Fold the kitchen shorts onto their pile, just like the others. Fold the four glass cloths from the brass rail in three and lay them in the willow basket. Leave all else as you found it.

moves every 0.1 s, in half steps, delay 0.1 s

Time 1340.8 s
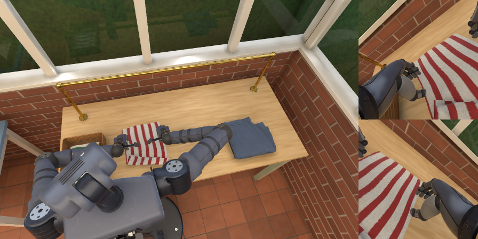C560 R478803390492600501472497596042t515518625i521575626m504575625r488576621l472578609e559715354 L426803376506600505522503402043t515482625i521424625m504424625r487424622l473422609e356731323

R500510500 L500510500e500498502
R500516500 L498516500
R502520500 L498520502
R502524502e491508505 L498524502
R500526502e489508507 L498528500
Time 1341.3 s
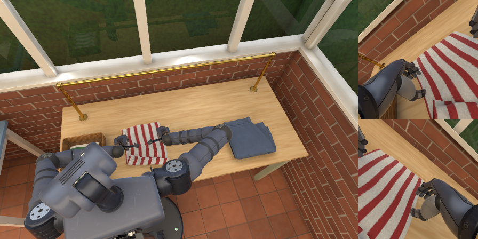C560 R479808390492600501472497596042t515518625i521575626m504575625r488576621l472578609e557717354 L426808377506600505522503402043t515482625i521424625m504424625r487424622l473422609e357732323

R498528500 L498528500
R500530500 L498528500
R500526500 L500526500
R500522498 L500524498
R500516500 L500516500
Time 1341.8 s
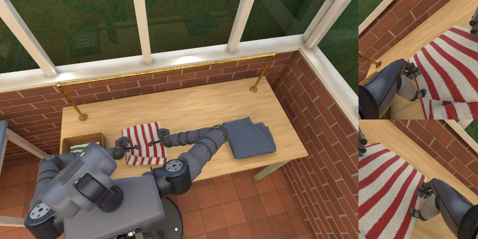C560 R479815390492600501472497596042t515518625i521575626m504575625r488576621l472578609e555721355 L426814377506600505522503402043t515482625i521424625m504424625r487424622l473422609e359736321

R500510500 L500512500
R500506500
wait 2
Lt501500500
Rt500504500i500495500m500495500r500496500l500495500 Lt501495500i500504500m500504500r500504500l500504500
Rt500508500i500491500m500492500r500492500l500492500 Lt501489500i500511500m500511500r500511500l500511500
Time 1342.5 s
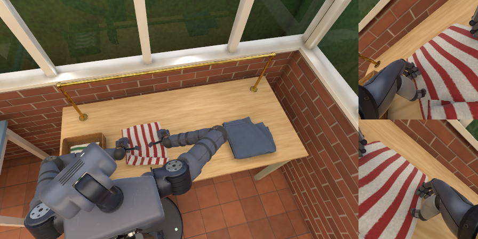C560 R479816390492600501472497596041t515519624i521575626m504574625r488575621l472577609e554722355 L426816377506600505521503402041t515481625i521425625m504425625r487425622l472423609e359737321

Rt501510498i500495499m500498499r500493500 Lt501494499i500502500m500501500r500505500l500505500
Rt502519496i499491498m500496499r500494500l500494500 Lt500498500i500501500m500502500r500502500
Rt502523493i499489497m500494498r500495500l500495500 Lt500498500i500502500m500502500r500504500l500504500
Lt500491498i500507499m500505499r500506500l500506500
Rt501511497i500493498m500495499r500496500l500497500 Lt501482495i499510498m500506498
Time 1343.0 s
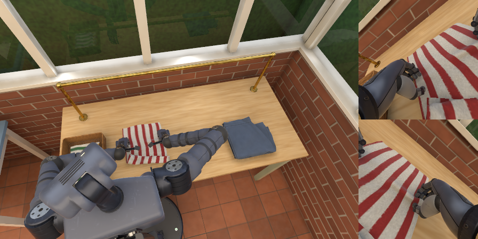C560 R479816390492600501472497596004t517543619i520560623m504565624r488565621l472567609e554722355 L426816377506600505522503402025t515473624i521433625m504432625r487435622l472432609e359737321

Ri500495499m500495499r500496500l500496500 Lt502478493i499511497m500507498r500503500l500503500
Rt500504499i500495499r500496500 Lr500502500l500502500
Rt500503500r500497500l500497500 L500500500i500506498m500504499r500502500l500503500
Rt499500501i500496499m500497500r500497500l500497500 Lt498513505i501494502m500497501r500502500
Rt499497502i500498500m500498501 Lt499508504i500498502m500499501r500502500l500502500
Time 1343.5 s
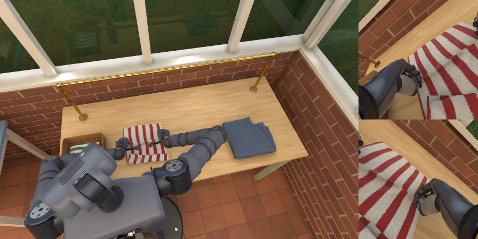C560 R479816390492600501472497596001t517545619i521559624m504562624r488560621l472562609e554722355 L426816377506600505522503402000t517453618i521442622m504439623r487438622l472437609e359737321

Rt499494503i500499501r500498500l500498500 Lt499503502i500500501m500500501r500502500l500502500
R500500500t499494503i500500501r500498500l500498500 Lt499510502i500497501m500498501r500496500l500496500
Rt499495502r500497500l500498500 Lt499510502m500498501
Rl501497500
Rt500498500r500498500
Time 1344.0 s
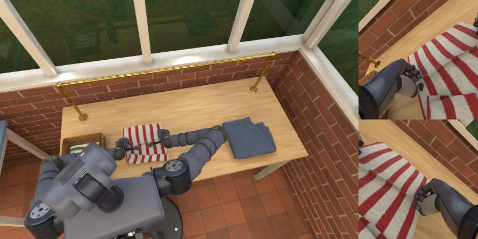C560 R479816390492600501472497596007t515538623i521559625m504560624r488556621l472558609e554722355 L426816377506600505522504402018t515469624i521436625m504436625r487436622l472434609e359737321

Rt500498501 Lt500502501m500499501
Rt500498501
Rt500498501i500501501m500500501 Lm500499501
hold
Rr500499500
Ri500499499m500499500l500499500 Lt501502500m500499500
hold
Ri500499500r500499500 Lm500498500
hold
R500502500502500500500t500504499i500498500m500499500 L500498500500500502500t500510501i500492501m501490500r500492500l500492500
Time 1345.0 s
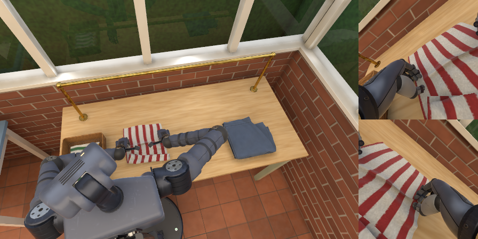C560 R479816390492600501472497596008t515535624i521558625m504559625r488554621l473556609e554722355 L426816377506600505522504402021t515471624i521436625m504435625r487435622l472434609e359737321

R500502498504500502500t501511496i500494498m500497499 L500488500499500506500t500520500i500485500m501481499r500486500l500487500
R500502498506500501500t502519493i500490496m500495498 L502478502499500506500t500521499m500485499r500486500l501487500
Rt502519492i500490496m500494498l500499500 L504472503t500509500m499494500l500491500
R500502500504500502500 L505474507t500499500
L505478511
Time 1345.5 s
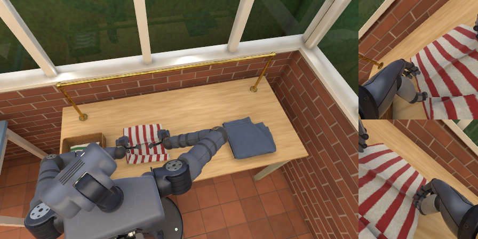C560 R479816390491599506472492596000t517542622i521556625m504557624r488554621l473555609e555723354 L426810378503600504522504402053t515488625i521421625m504420625r487420622l472418610e359734323

R500502500502500502500t501515494r500499500 L507482509m500501500
L505488505
Ri499490496 L500494502
Rt501515494l500499500
Ri499489496m501494498
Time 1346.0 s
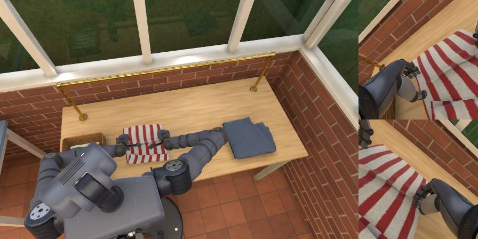C560 R479816390491599506472491596000t517543622i521557625m504557625r488553621l473555609e555723354 L427808378503600504521504402050t515486624i521421625m504420625r487420622l472418610e360733324

L500500500
Rt501515493r500499500
hold
Rt501516493
R502498500
R502492500i499488496
R500486500l500499500
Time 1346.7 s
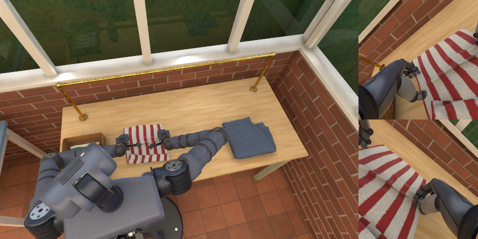C560 R479815390491599506472492596000t517543622i521557625m505554624r488552621l473554609e556723353 L427808379503600504522504402050t515486624i521421625m504420625r487420622l472418610e360733324

R500482500r500499500
R500480500t501516493
R500482500m500496498
R498486500
R500492500
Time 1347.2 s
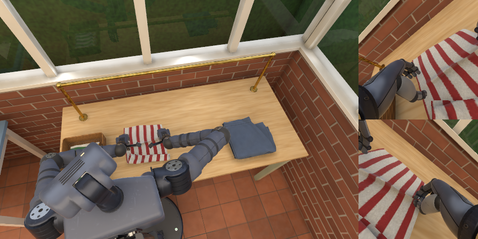C560 R479811390491599506472491596000t517543622i521557625m505554624r488551621l473553609e557721353 L427808378503600504521504402050t515486624i521421625m504420625r487420622l472418610e360733324

R500496500
Rm500497499
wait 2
Ri499487495
hold
L500502500t500497500i500501500r500502500l500502500
L500504500t500490499i500505500m500502500
L500508498t500497500i500502500m500501500
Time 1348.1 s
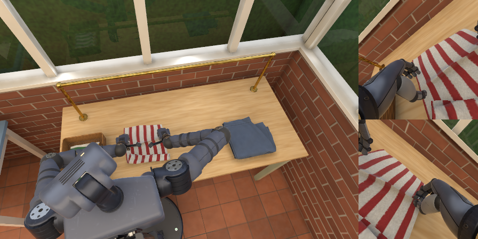C560 R479810390491599506472491596000t517543622i522557625m504554624r488551621l473553609e557720353 L427808379503600504522504402046t515483624i521422625m504421625r487421622l472419610e360734324

L500514498t500489499i500506500m500504500e504500502
L500518498t500504500i500499500m500501500
L500520500i500498500
L500522500
L500520500
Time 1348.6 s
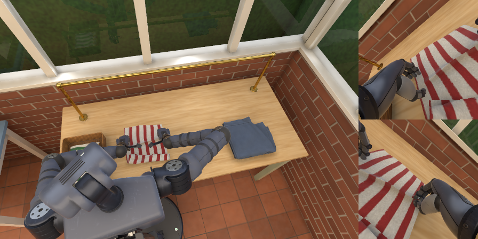C560 R479810390491599506472491596000t517543622i522557625m504554624r488551621l473553609e557720353 L427813378503600504522504402045t515483624i521423625m504423625r487422622l472420610e361735323

L500516500
L500512498
L500508498
hold
L500502500498500500500
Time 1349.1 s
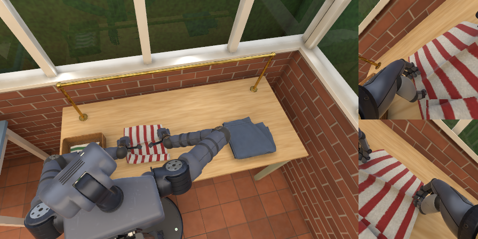C560 R479810390491599506472491596000t517543622i522557625m504554624r488551621l473553609e557720353 L427816378503600504521504402046t515484624i521423625m504423625r487422622l472420610e362737323

hold
hold
Lt500500501
Lt500496500i500504500m500505500r500505500l500503500
Lt500495500
L498502500t500495500i500505500m500505500r500505500l500503500
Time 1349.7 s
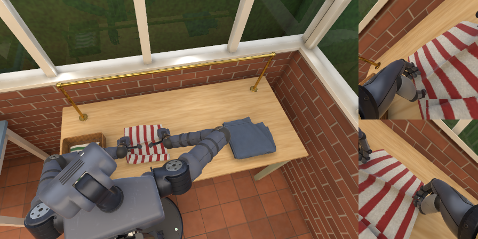C560 R479810390491599506472491596000t517543622i522557625m504554624r488551621l473553609e557720353 L427816378503600503521503402040t515481624i521426625m504426625r487425622l472422610e362737323

Lt500496500i500504500m500505500r500505500l500504500
Lt500496500i500504500m500505500r500505500
Lt500496500i500504500m500505500r500505500l501504500
Lt500496500i500504500m500505500r500506500l501504500
Lt500496500i500504500m500505500r500506500l500505500
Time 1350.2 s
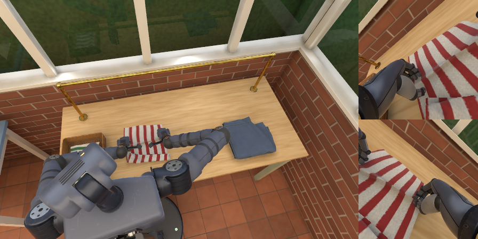C560 R479810390491599506472491596000t517543622i522557625m504554624r488551621l473553609e557720353 L427816378503600503521503402028t515477624i521432625m504434625r487434622l473428610e362737323

Lt500495500i500504500m500505500r500506500
Lt500495500i500504500m500505500r500506500l500505500
Lt500495500i500504500m500505500r500506500l500505500
Lt500495500i500504500m500505500r500506500l500506500
Lt500495500i500504500m500505500r500506500l500506500
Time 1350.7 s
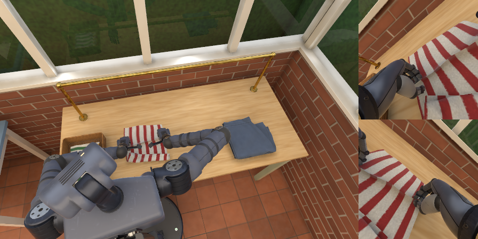C560 R479810390491599506472491596000t517543622i522557625m504554624r488551621l473553609e557720353 L427816378503600503521503402015t515470625i521438625m504442625r487443622l472436610e362737323

Lt500495500i500504500m500505500r500506500l500506500
Lt500494500i500505500m500505500r500506500l500506500
Lt500494500i500505500m500505500r500506500l500506500
Lt500494500i500505500m500505500r500505499l501506499
Lt500494500i500505500m500505500l501506499
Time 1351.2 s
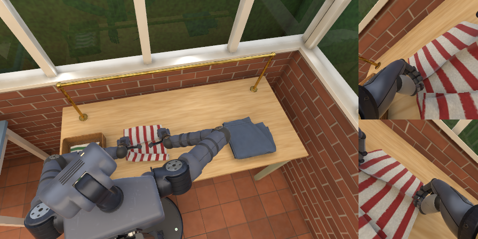C560 R479810390491599506472491596000t517543622i522557625m504554624r488551621l473553609e557720353 L427816378503600503521503402002t515464625i521445625m504449626r487452622l472446609e362737323

Lt500493500i500505500m500505500l500506500
Lt500492499i500505499
Lt500491499i500506499m500502499l500503500
Lt501492497i500504498m501503498
Lt502483494i499508497m501506497
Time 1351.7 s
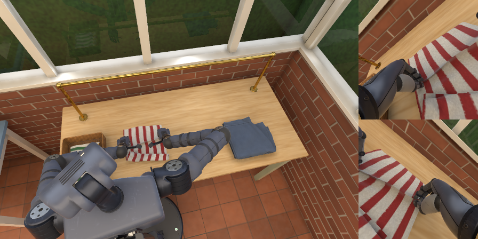C560 R479810390491599506472491596000t517543622i522557625m504554624r488551621l473553609e557720353 L427816378503600504521503402000t515461626i521448626m504450626r487453621l472451609e362736323

Lt502475489i498513495m501509496
Lt503472488i498514494
hold
L500504498502500500500
hold
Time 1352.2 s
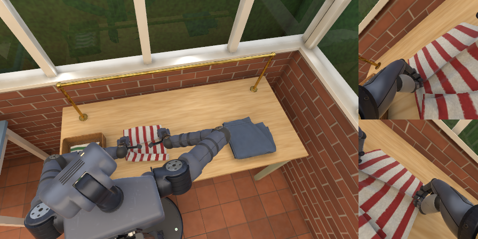C560 R479810390491599506472491596000t517543622i522557625m504554624r488551621l473553609e557720353 L427816378503600504521504402000t514460625i519448626m503451626r487453621l472451609e362737323

hold
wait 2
L498504498502500502500
hold
Lm502508496
L500504498502500500500
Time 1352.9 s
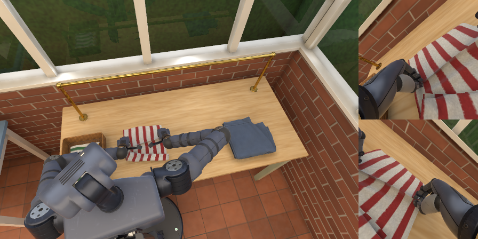C560 R479810390491599506472491596000t517543622i522557625m504554624r488551621l473553609e557720353 L427816378502600506521505402000t514460625i519448626m503451626r487453621l472451609e362737322

hold
L500504498504500502500
L500504498504500502500
hold
L500504500502500500500
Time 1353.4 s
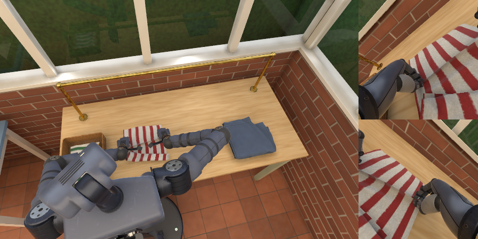C560 R479810390491599506472491596000t517543622i522557625m504554624r488551621l473553609e557720353 L427816378502600509521508403000t514460625i519448626m505451626r487453621l472451609e362738322

hold
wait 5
L500502500
L500498500
L500494500
L500490500
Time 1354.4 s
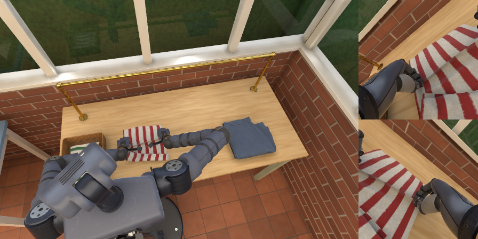C560 R479810390491599506472491596000t517543622i522557625m504554624r488551621l473553609e557720353 L427815378502600509521509403000t515460625i519448626m505451626r487453621l472451609e362738322

L500486500
L500484500e497488508
L500484502
L502484502
L502486502
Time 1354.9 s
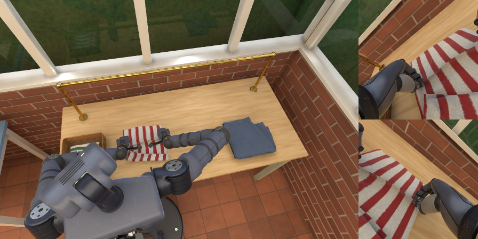C560 R479810390491599506472491596000t517543622i522557625m504554624r488551621l473553609e557720353 L427811379502600509521509403000t515460625i519448626m505451626r487453621l472451609e361735323

L500488500
L500490500
L500494500
hold
hold
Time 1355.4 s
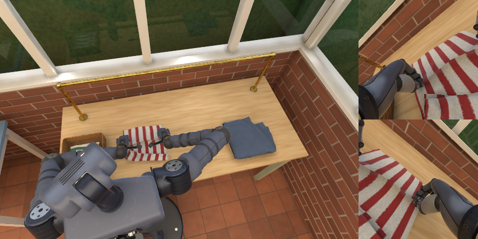C560 R479810390491599506472491596000t517543622i522557625m504554624r488551621l473553609e557720353 L427809379502600509521509403000t515460625i519448626m505451626r487453621l472451609e361735323

hold
Lt503477490i501512495m500506496r500498501l500498500
L498500502498500500500t501492496i501500499m499496499r500491501l499493501
L498502502t500509499i501487501m499484499r500480502l499482501
L500502504498500500500t499516499i500483500m499481499r500480500l500481500
L500502502496500498500t500519500i500483499m500483499l501488499
L500502502t500511500i500492499m500492500l501493499
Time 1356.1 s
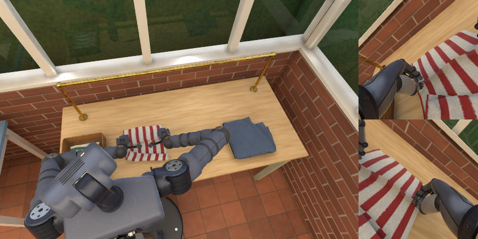C560 R479810390491599506472491596000t517543622i522557625m504554624r488551621l473553609e557720353 L427810379502600507521506403025t515473624i521433626m504432625r487432622l472432610e361734324

L498504502t500503501i500498500l501496500
L500504502498500500500
L500506502t500499500m500501500l500499500
L500508500498500498500
L500512498
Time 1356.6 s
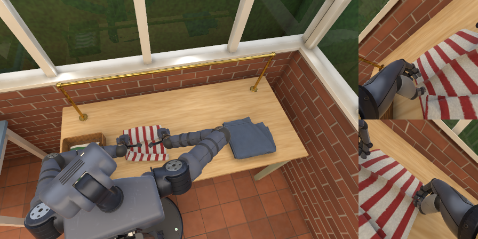C560 R479810390491599506472491596000t517543622i522557625m504554624r488551621l473553609e557720353 L427811380502600505521505402030t515476624i521431626m504430625r487430622l473428609e361735324

L498514500
L500516500
L500516500
L500512500
L500508500
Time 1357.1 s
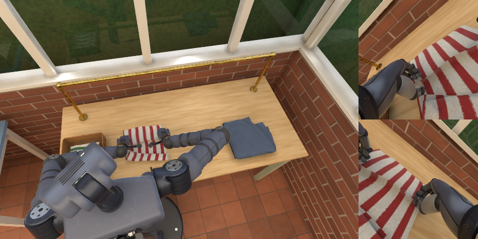C560 R479810390491599506472491596000t517543622i522557625m504554624r488551621l473553609e557720353 L427815380503600505521504402030t515476624i521431626m504431625r487430622l472428609e362737323

L500504500
hold
hold
L500500500t500496500i500505500m500504500r500505500l500504500
Li500506500r500506500l500505500
L500500500502500502500t500496500i500506500m500504500r500506500l500505500
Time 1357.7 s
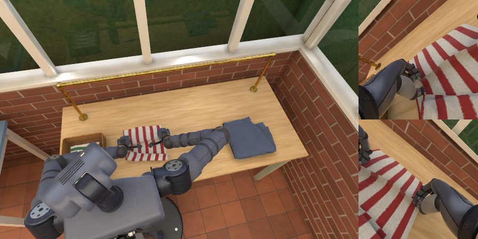C560 R479810390491599506472491596000t517543622i522557625m504554624r488551621l473553609e557720353 L427816380503600505521504402026t515474624i521433626m504433625r487433622l472430609e362737323

Lt500496500i500506500m500504500r500506500l500505500
L500498500502500500500t500496500i500506500m500504500r500506500l500505500
L500498500502500500500t500496500i500506500m500504500r500506500l500505500e500496504
L498500500504500502500t500496500i500506499m500505500r500506500l500505500
L500500500t500496500i500506499m500504500r500506500l500505500
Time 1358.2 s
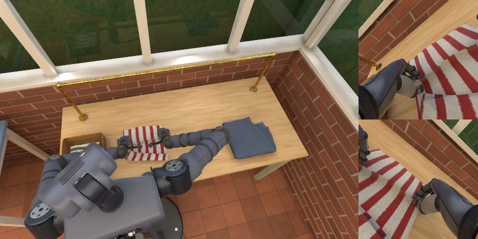C560 R479810390491599506472491596000t517543622i522557625m504554624r488551621l473553609e557720353 L427815380502600507521507403013t515468624i521442626m504439625r487442622l472438609e363737323

L500500498t500496500i500506500m500505500r500506499l500506500
L500498498502500500500t500496500m500505500r500506499l500506500
Lt500495500i500505500m500505500r500506500l501506500
Lt500495500i500506498m500505500l501506500
Lt500494500m500505500
